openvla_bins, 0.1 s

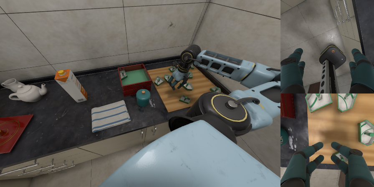R 224 -50 603, -1 57 82, 94 -27 20, 18, tips 18 -17 131, 19 17 131, -19 17 131, -19 -16 131. L -464 344 185, 0 62 78, 14 -78 61, 112, tips 19 66 131, 19 -66 131, -19 -66 131, -19 66 131. Base. Head -40 52. Camera 1299, 0 -62 -78

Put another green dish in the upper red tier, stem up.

144 141 126 129 139 142 40 128 128 128 128 128 128 128 128 128 128 128 128 128 128 128 128 128 128 255 128 128 128 128 128 128 128 128 128 128 128 128 128 128 128 128 128
